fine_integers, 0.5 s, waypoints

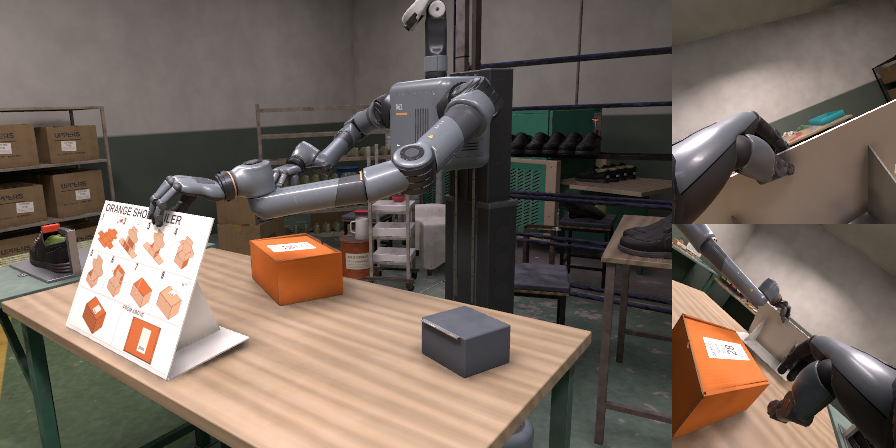R 463 -204 986, 38 29 -88, 69 54 48, 40, tips 17 18 124, 26 75 125, 6 75 125, -15 75 121. L 854 147 1039, 69 -13 -72, -72 -26 -64, 0, tips 17 -40 124, 24 -56 125, 6 -54 125, -13 -53 122. Base. Camera 984 1285 1239, -42 -89 -21, -90 43 -4
46251,-20402,98584,12544,25570,6439,4028,1668,1816,12381,2609,7510,12497,560,7480,12496,-1510,7507,12092,85432,14673,103921,-20357,16528,-9423,0,1694,-4022,12422,2429,-5602,12473,560,-5357,12505,-1308,-5287,12156,0,0,0

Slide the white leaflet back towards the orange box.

46194,-20377,98606,12541,25567,6443,4018,1678,1775,12381,2587,7519,12494,560,7487,12493,-1510,7497,12088,82054,13251,103986,-20339,16528,-9448,0,1795,-5421,11902,2329,-4801,12173,560,-4867,12298,-1308,-4987,12042,-4,0,-8
